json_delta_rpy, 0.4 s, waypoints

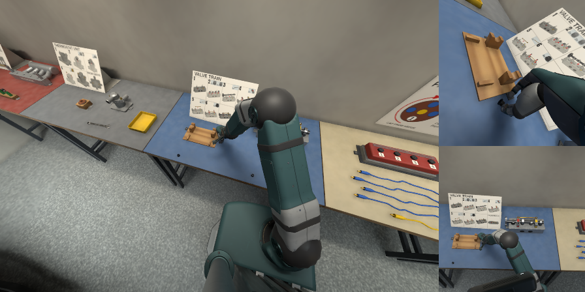R 519 323 39, 0 0 -100, 83 55 0, 10, tips 15 29 125, 15 64 125, 6 44 74. Base. Camera 7 191 780, 52 14 -84, 26 -97 0

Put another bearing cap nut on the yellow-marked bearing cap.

{"arm": {"position": {"x": 0.0, "y": 0.0, "z": -22.0}, "rotation": {"roll": 0.0, "pitch": -0.1, "yaw": 0.0}, "grip": 0.11, "thumb": {"thumb_x": 0.3, "thumb_y": 0.1, "thumb_z": -0.7}, "index": {"index_x": -0.2, "index_y": 0.2, "index_z": 0.0}, "middle": {"middle_x": -0.1, "middle_y": -0.1, "middle_z": 0.4}}, "base": {"forward": 0.1, "left": 0.0, "turn_left": -0.1}}
